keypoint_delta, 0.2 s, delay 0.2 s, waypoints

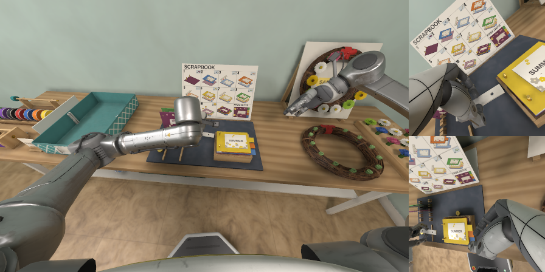R 328 334 431, -83 35 -43, 5 82 57, 4, tips 16 36 134, 17 66 135, 7 47 80, -11 44 71. L -15 457 426, 0 100 0, -17 0 -99, 7, tips 17 -34 122, 19 -66 124, 7 -48 68, -11 -46 60. Base. Head -3 48. Camera 569, 0 75 67, 100 0 0

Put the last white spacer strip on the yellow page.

R499499499500498498501505503t500500500i501500500m500500500r500500499 L523495499496500502512500482t501491497i501506498m500500500r500500500 B500500500 E501499
